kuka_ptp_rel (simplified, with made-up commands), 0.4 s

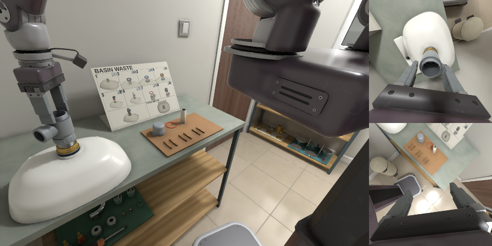R joints 8 -6 15 143 58 27 46, 318 -138 419, 26 35 -90, 94 -31 15, 94. L joints 58 48 26 68 0 38 17, 315 591 237, 0 0 -100, -96 26 0, 62. Torso joints 910. Camera -181 443 458, 78 -37 -50, -39 -92 6

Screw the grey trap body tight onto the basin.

L: PTP_REL {A1 -0.06, A2 -0.14, A3 0.12, A4 0.12, A5 -0.32, A6 -0.15, A7 47.84}
